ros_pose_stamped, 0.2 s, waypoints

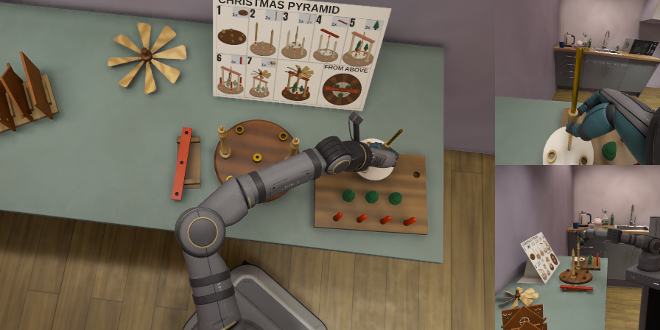R 102 -580 145, 14 -60 -79, -97 -23 -1, 3, tips 12 29 104, 13 53 105, 6 37 54. Base. Camera 124 -114 1192, 18 -20 -96, -76 -65 -1
pose: {position: {x: 0.1019, y: -0.5795, z: 0.1454}, orientation: {x: 0.741, y: -0.588, z: 0.256, w: 0.199}}
gripper: {position: 0.0028}
thumb: {thumb_x: 0.0123, thumb_y: 0.0294, thumb_z: 0.1042}
index: {index_x: 0.0128, index_y: 0.0528, index_z: 0.1051}
middle: {middle_x: 0.0055, middle_y: 0.0368, middle_z: 0.0539}
base: {forward: 0.0000, left: 0.0000, turn_left: 0.000}

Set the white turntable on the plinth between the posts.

pose: {position: {x: 0.1470, y: -0.5974, z: 0.1997}, orientation: {x: 0.744, y: -0.584, z: 0.254, w: 0.203}}
gripper: {position: 0.0005}
thumb: {thumb_x: 0.0144, thumb_y: 0.0421, thumb_z: 0.1002}
index: {index_x: 0.0148, index_y: 0.0397, index_z: 0.1011}
middle: {middle_x: 0.0055, middle_y: 0.0378, middle_z: 0.0530}
base: {forward: -0.0002, left: -0.0005, turn_left: 0.000}
